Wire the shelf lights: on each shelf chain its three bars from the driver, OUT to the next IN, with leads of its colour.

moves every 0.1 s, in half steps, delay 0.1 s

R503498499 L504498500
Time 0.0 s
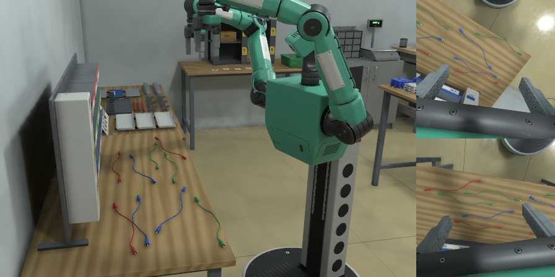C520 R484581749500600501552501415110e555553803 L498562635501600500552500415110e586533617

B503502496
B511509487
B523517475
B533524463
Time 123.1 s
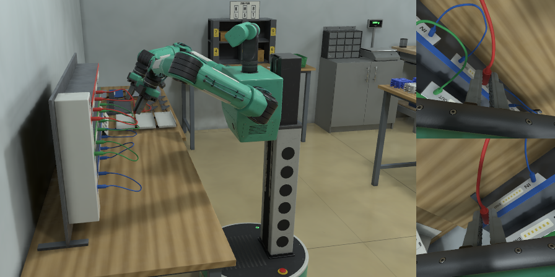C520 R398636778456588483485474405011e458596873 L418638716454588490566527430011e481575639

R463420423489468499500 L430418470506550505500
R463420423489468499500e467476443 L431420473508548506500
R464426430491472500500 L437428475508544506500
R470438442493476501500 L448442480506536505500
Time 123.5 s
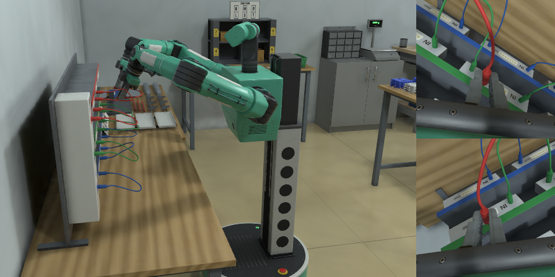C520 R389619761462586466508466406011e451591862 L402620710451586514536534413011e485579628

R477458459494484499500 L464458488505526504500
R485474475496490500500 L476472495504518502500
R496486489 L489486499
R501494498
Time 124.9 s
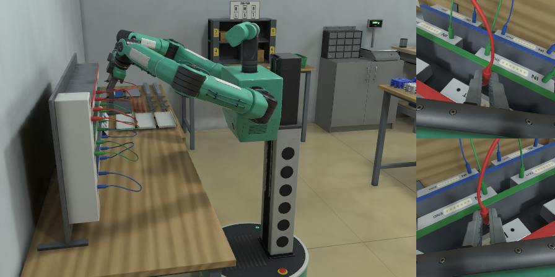C520 R384611753466585459518463409011e447589853 L394612707453585525519538409011e484583627

R499484469 L483486527499500502500
R496482461 L478484534
R494482464 L479484532
R493484472 L481486522
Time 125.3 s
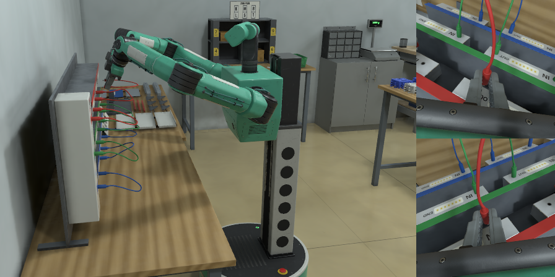C520 R383608747467585459519463409011e445587847 L390610713453585525519537409011e480582633

R491490481 L484490510
R489494490 L487496500
R487498494 L486498496e492500512
R486498498 L486498496
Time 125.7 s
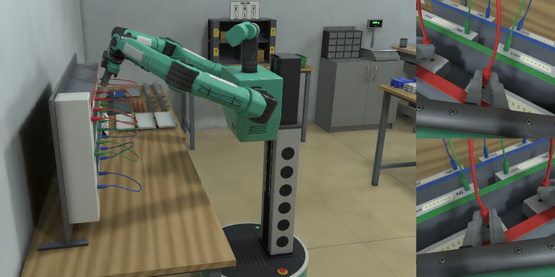C520 R380606743467585459519463409011e443586842 L386608716453585525519537409011e477582638

R486500498 L486500496
R484500497 L483500494
R479500497499500502500 L479502493
R475502497 L476502491
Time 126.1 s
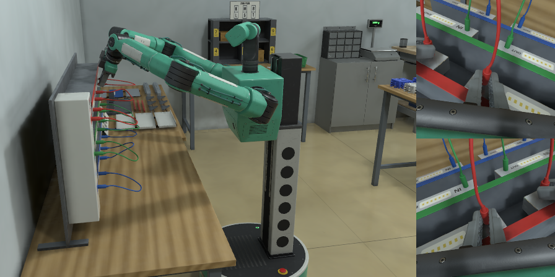C520 R378606743468585459519463409011e442586840 L384608715454585525519537409011e476582639

R477502498 L473504492
R479502497 L476504491
L477504492
hold
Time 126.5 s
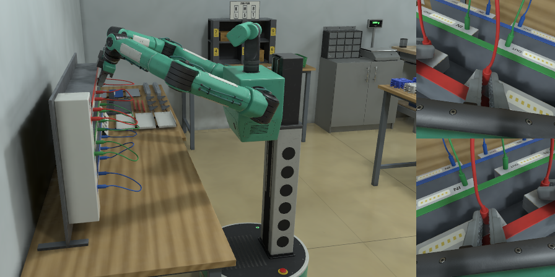C520 R377606742469586459519463409011e441587838 L383608715455585526519537409011e475583641

hold
R489502499498500504500 L488500497500498504500
R500500500499500502500e506492507 L498498499499500502500
R507498503500500500500 L504498500
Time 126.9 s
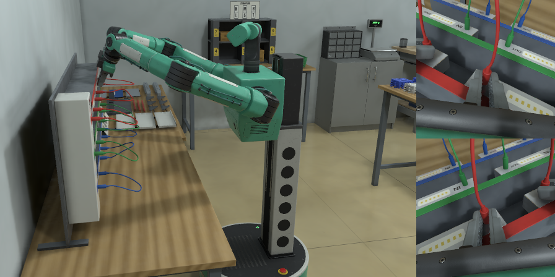C520 R377606742469585458519463409011e441587838 L383608715455586526519537409011e475583641

R512498503 L510498502
hold
hold
hold
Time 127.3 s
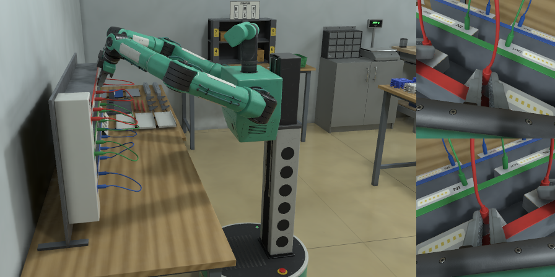C520 R377606742469585458519463409011e442586840 L383608715454585526519537409011e476582640

R506496501500500500500 L506496501 B500500500
hold
hold
hold
R504496500 L504496500
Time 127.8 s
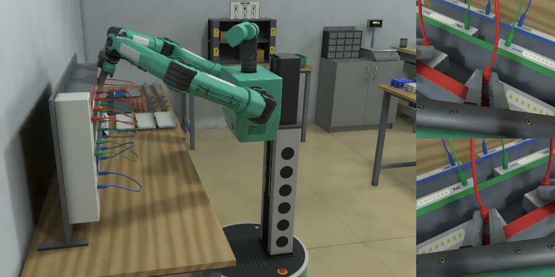C520 R377606742468585458519463409011e442586840 L383608715454585525519537409011e476582639

hold
hold
hold
R504498500 L504498500
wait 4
R504498500500500500513 L504498500500500500513
hold
hold
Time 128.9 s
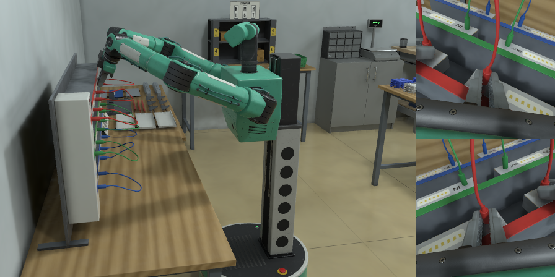C520 R377606742468585458519463409023e442586840 L383608715454585525519537409021e476582640

hold
R504496502 L505496498
R513494506 L513492500
R524486511 L525486498
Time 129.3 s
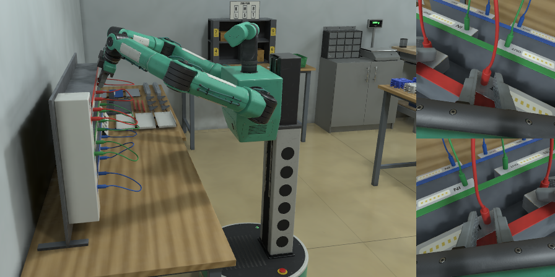C520 R377606743469585458519462409024e442586840 L383608715455585525519537409024e476582639

R531478519502498501500 L536478494
R539474531504500500500 L549474485497500501500
R547476546508500502500 L565472473494500499500
R557478562512500503500 L582474461487500499500
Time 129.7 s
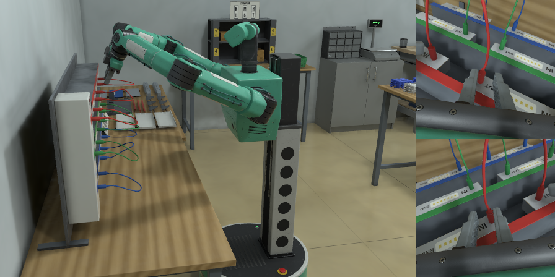C520 R384602748468586460520465409024e445584845 L392604713454586524519536408024e480579635

R568478573514500504500 L596474450484500497500
R576480579517500506540e543486560 L606476443482500496540e563474450
R582482575520502505540e545482554 L610478443481500498540
R590484564522502506540e542482543 L614482445479498497540
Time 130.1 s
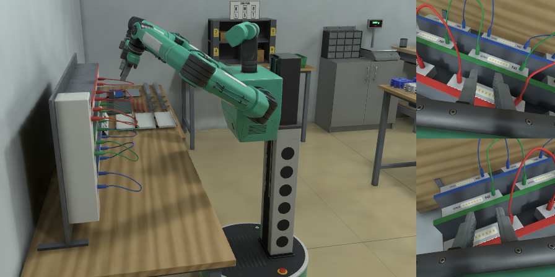C520 R399598764465588470521476405043e453581858 L413598702455588513519524405034e492574625

R597486547522500506540e535482529 L616486450478498496540
R597492529522500506538e528478515 L612490459478500496540
R592498512520500505500e520472500 L599496467478500494525
R575500500516500503500 L577502476483498494500
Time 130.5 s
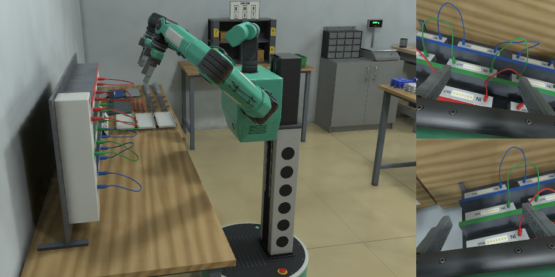C520 R420596773460590484521492403110e462577866 L437596692456590499520508402110e507569616

R552504493513500501500 L551504484488500497500
R529504494508502502500 L528504491494500499500
R513502495 L513502495
hold
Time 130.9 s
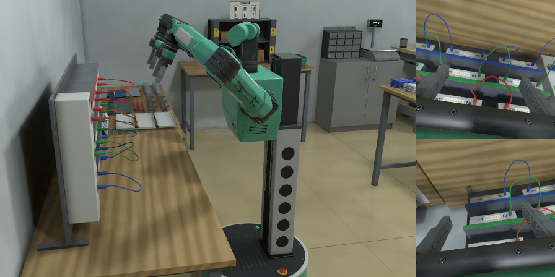C520 R429597772458590491520500402110e463573864 L447597688458590492520500402110e513568613

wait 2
R502498501
L504498502
R502496501
hold
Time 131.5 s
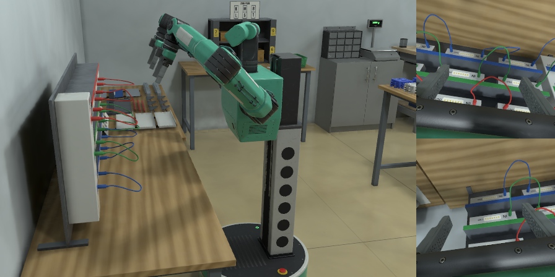C520 R429597772458591491520500402110e463573864 L447597688458590491520500402110e513568613

L502498501
hold
hold
hold
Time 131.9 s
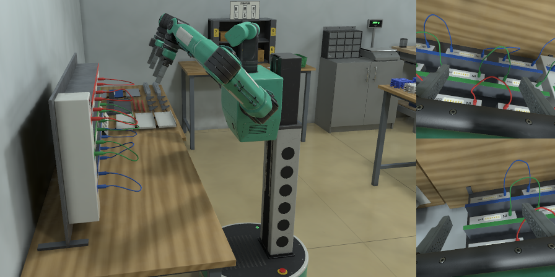C520 R429597772458591491520500402110e463573864 L447597689458590491520500402110e513568613

hold
hold
hold
hold
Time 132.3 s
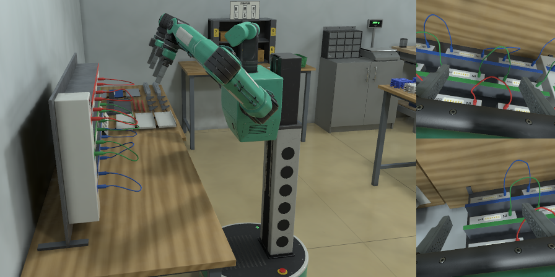C520 R429597772458591491520500402110e463572864 L447597689458590491520500402110e513568613

done
